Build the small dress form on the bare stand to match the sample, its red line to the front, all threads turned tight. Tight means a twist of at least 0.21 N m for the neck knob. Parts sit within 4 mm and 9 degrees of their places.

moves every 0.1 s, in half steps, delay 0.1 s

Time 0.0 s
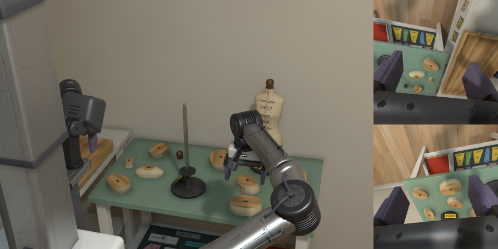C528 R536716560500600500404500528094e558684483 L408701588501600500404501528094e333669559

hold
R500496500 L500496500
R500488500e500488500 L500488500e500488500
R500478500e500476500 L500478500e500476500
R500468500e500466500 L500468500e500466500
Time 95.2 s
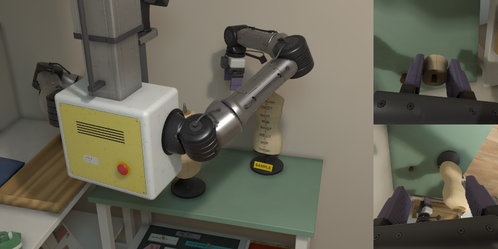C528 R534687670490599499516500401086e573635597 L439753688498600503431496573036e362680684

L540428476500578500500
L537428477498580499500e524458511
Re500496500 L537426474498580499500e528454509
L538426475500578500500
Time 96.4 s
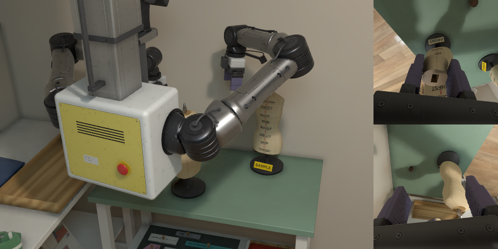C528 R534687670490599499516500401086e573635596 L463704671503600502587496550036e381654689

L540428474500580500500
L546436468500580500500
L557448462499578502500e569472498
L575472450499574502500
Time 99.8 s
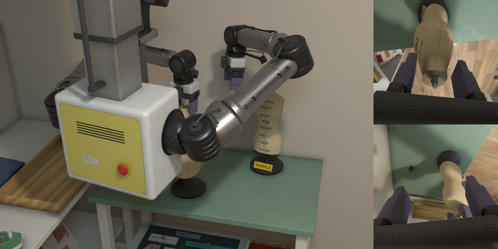C528 R534687670490599499516500401086e573635596 L492703651503600498584497445056e417655689

R547500476 L511442522501500498500e497464493
R565500469 L520446550504498498500
R566500467 L525474577508496496500
R556500470 L524514593511486495500
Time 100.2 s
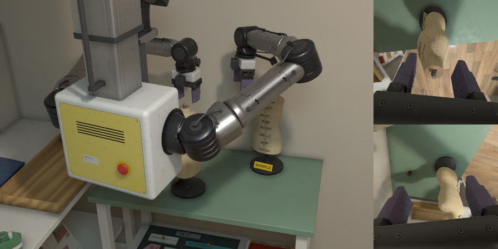C528 R544687664490599499516501401086e578636590 L495694659504600500584497446056e417650688

R541498479e515500471 L515552599509474497500
R522500489 L504578594508458498500e489538509
L493590585506444499500e487536508
L482598573502434501500
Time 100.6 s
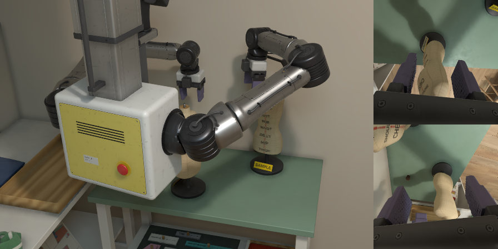C528 R552687660490599499516500401086e582637584 L497705680505600507595498468056e415656689

L476606564499426502500
L471610553497420501500
L469610546497416501500
L467610545496414499500
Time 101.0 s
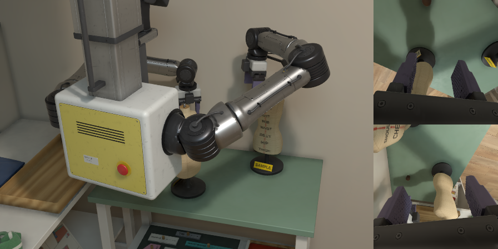C528 R552687661490599499516500401086e582637584 L492728693500600507597499524056e412667691

L468612544495414497500e483558500
L466610542495414497500
L466608542497416498500
L473608537498426496500
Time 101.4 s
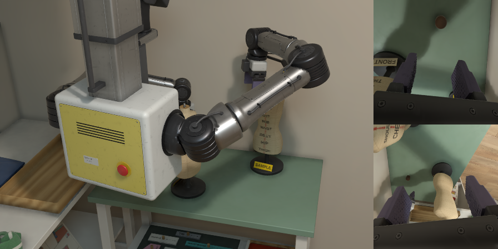C528 R552687661490599499516500401086e582637584 L485752702498600502563500578056e409681691

L478606529498440496500
L486588517499462497500
L494562508501482498500e507530490
L501532503
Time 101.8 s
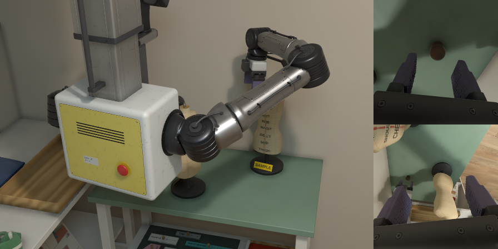C528 R552687660490599499516500401086e582637584 L481773708500600499529501596056e408695689

hold
L500500500500500500500
hold
L499502502
L500520500
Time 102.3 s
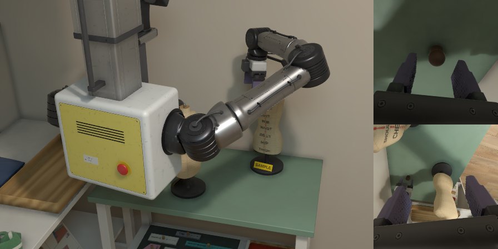C528 R552687661490599499516500401086e582637584 L481776708500600500528500596056e409696688

L502538501
L503544499
L503538499500500500494
L500522500
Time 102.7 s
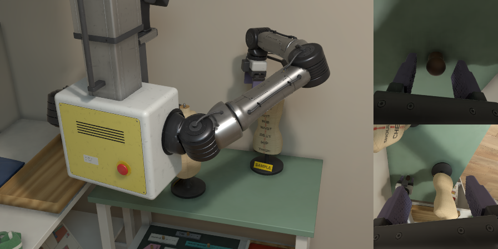C528 R552687660490599499516500401086e582637584 L481782708500600500528500596056e411700686

L499508502
hold
L500500500500500500494
hold
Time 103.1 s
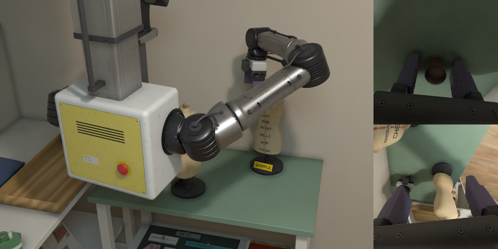C528 R552687661490599499516500401086e582637584 L481785708500600500527500596050e412702686

L500500500500500500494
hold
L500500500500500500494
hold
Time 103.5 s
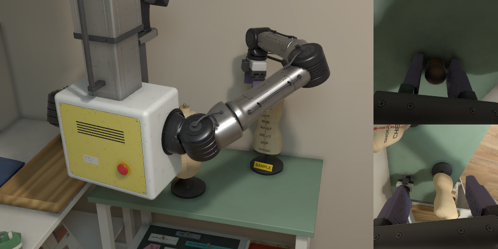C528 R552687661490599499516500401086e582637584 L481785708500600500527500596039e412702686

L500500500500500500494
hold
L500498500500500500494
hold
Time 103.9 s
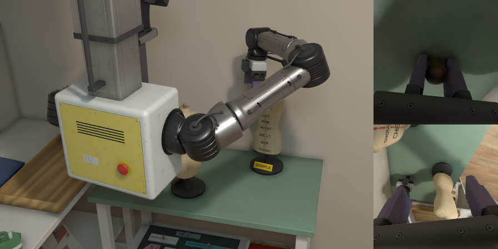C528 R552687661490599499516500401086e582637584 L481785708500600500527500596028e412702686

L500494500
L501464498500496500500
L502428494500488500500e482454517
L503402485500470500500
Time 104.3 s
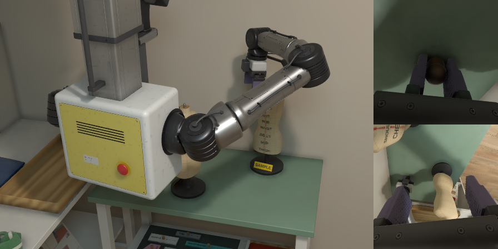C528 R552687660490599499516500401086e582637584 L481782708500600500526500596028e411700686

L505390472500450500500
L505384460500434500500
L507380454500424500500e482438512
L508380452499420502500e489436509
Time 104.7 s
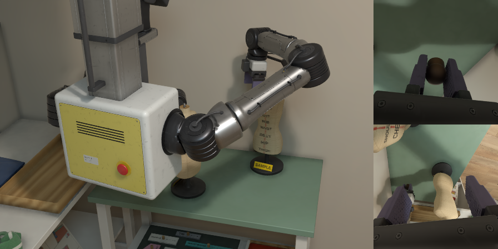C528 R552687660490599499516500401086e582637584 L482759702501600501493499600028e405688690

L508382452497420501500e491440506
L508382452497420501500
L508380452500420500500
L508382452500420500500
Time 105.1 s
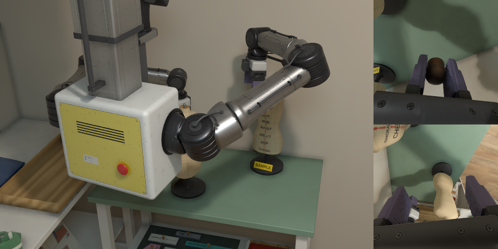C528 R552687661490599499516500401086e582637584 L484733692500600500438500578028e403675692

L509380451499418502500e509430497
L511380452499420502500
L509380451500420500500
L512388440498416499500
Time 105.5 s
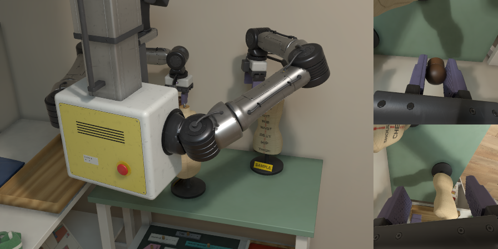C528 R552687661490599499516500401086e582637584 L486707682500600501404500529028e405661691

L513406427500418500500
L517442407500424500500e537438481
L519478394500432500500
L515500406500448500500
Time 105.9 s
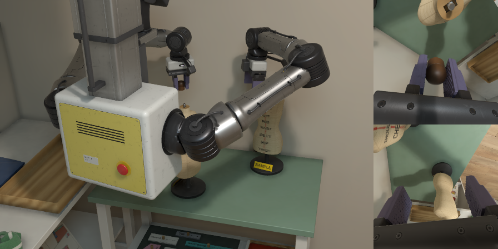C528 R552687661490599499516500401086e582637584 L488687666500600501405500470028e410646688

L510508432498466499500
L506506466498484499500
L502502489
hold
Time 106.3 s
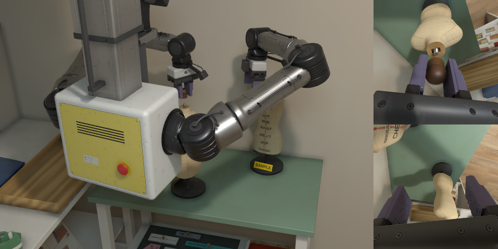C528 R552687660490599499516500401086e582637584 L491688651500600500417500445028e417642685

hold
L500518500
L501534498
L501534498
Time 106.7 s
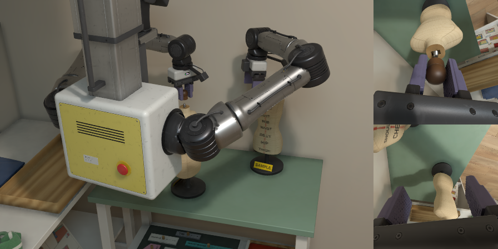C528 R552687661490599499516500401086e582637584 L491690650500600500417500445028e417643686

L502524501
hold
L500504500
hold
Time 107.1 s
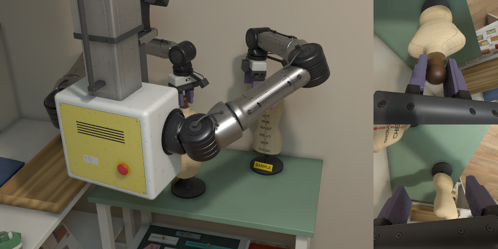C528 R552687661490599499516500401086e582637584 L491695650500600500417500445028e418646686

hold
L500504500
L500508500500506500500
L500508500499548502500
L500504500499592502500
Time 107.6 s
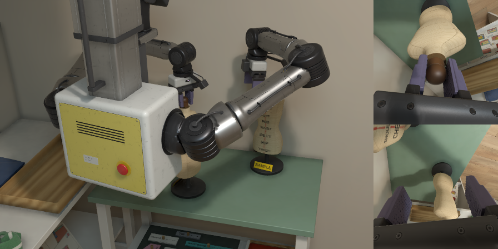C528 R552687661490599499516500401086e582637584 L491696650500600500413500450028e418647687

L500502500499612502500e505520503
L500502500499616502500
L500502500499616502500
L500502500499616502500
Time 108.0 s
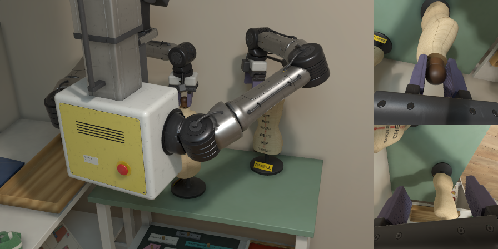C528 R552687660490599499516500401086e582637584 L491696650500600500405500530028e418651688

L500502500499616502500e502520504
L500502500499616502500
L500502500500616500500
L500502500500616500500
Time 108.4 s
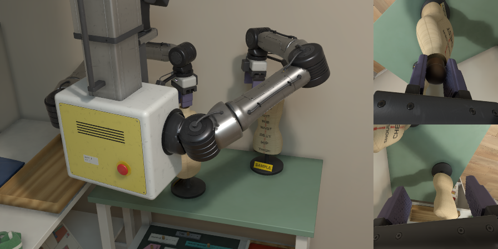C528 R552687661490599499516500401086e582637584 L491696650500600500462500592028e419656688

L500502500499618502500e503518502
L500502500499616502500
L500502500500616500500
L500502500500616500500
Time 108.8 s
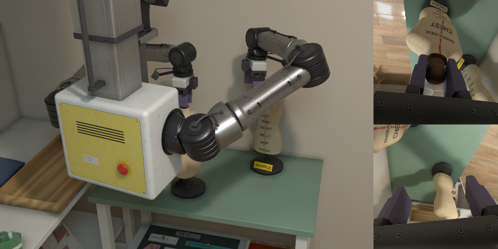C528 R552687661490599499516500401086e582637584 L491696650500600500546500589028e420660689

L500502500499616502500e502512501
L500502500499616502500
L500502500499616502500
L500502500499618502500e499506502
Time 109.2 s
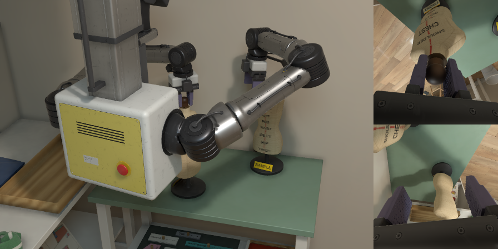C528 R552687660490599499516500401086e582637584 L491696650500600500598500522028e420663689

L500502500499616502500e494486501
L502502501500616500500e498486499
L502502501500616500500
L502502501499608502511
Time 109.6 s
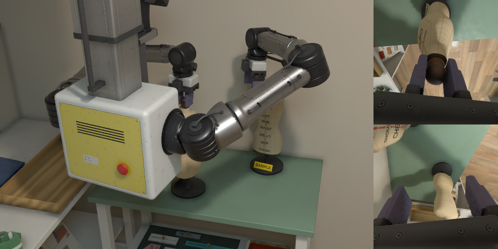C528 R552687661490599499516500401086e582637584 L491696650500600500579500439028e420662689

L502502501500568500500
L502502501500524500500
hold
hold
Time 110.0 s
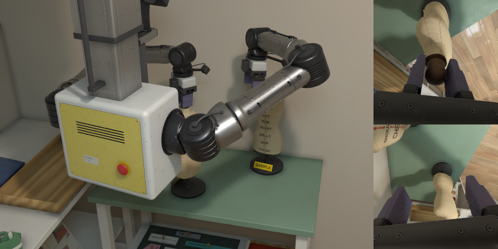C528 R552687661490599499516500401086e582637584 L491696650500600500548500412037e420664689

hold
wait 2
L498500499500452500500
L498500499500406500500
L499500502500390500500e493480500
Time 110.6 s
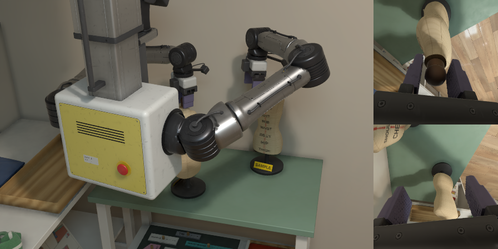C528 R552687661490599499516500401086e582637584 L491696650500600500560500420039e420664689

L500500500501388498500
L500500500503386499500
L500500500500386500500
L500500500500386500500
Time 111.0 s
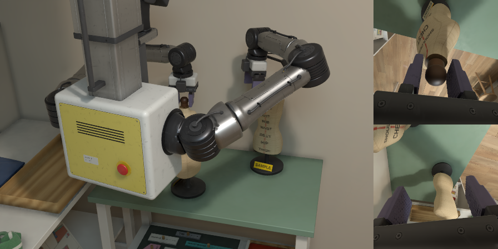C528 R552687661490599499516500401086e582637584 L491696650500600500600500491039e420660689

L500500500500388500500e497478498
L500500500500388500500
L500498500500388500500
L500500500500388500500
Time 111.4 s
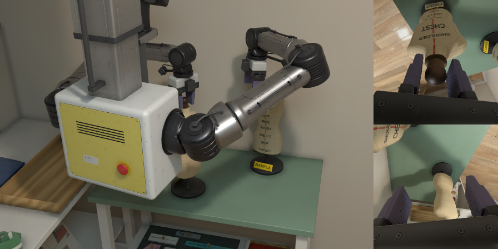C528 R552687661490599499516500401086e582637584 L491696650500600500572500569039e419657689

L500500500501388498500
L499500502501386498500e492476497
L500500500500386500500
L500500500500388500500
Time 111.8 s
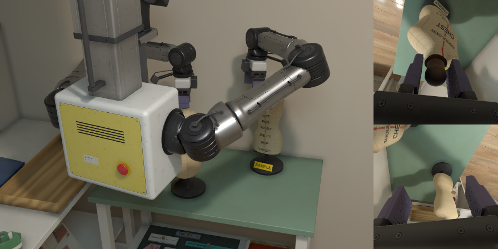C528 R552687660490599499516500401086e582637584 L491696650500600500496500600039e418653688

L500500500500388500500
L500500500500388500500e497472493
L500500500500388500500
L500498500500386500500
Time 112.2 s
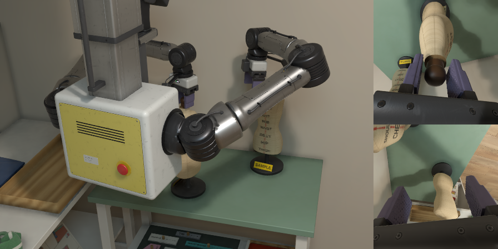C528 R552687661490599499516500401086e582637584 L491696650500600500422500563039e418648687

L500498500501386498500
L500500500501388498500
L500500500500388500500e500470490
L500500500500388500500
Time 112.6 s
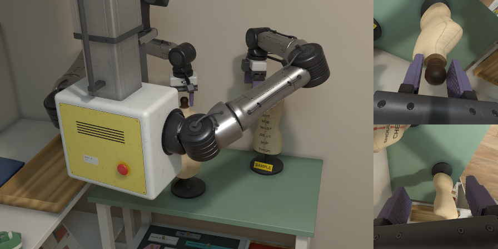C528 R552687661490599499516500401086e582637584 L491696650500600500401500483039e417643686

L500500500501394498494
L498500499500436500500
L500500500500478500500
hold
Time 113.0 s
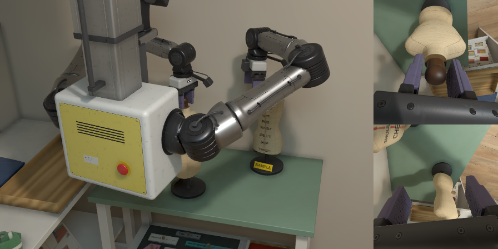C528 R552687661490599499516500401086e582637584 L491696650500600500436500423039e417638684

L500500500500500500494
L500500500500500500494
L500500500500500500494
hold
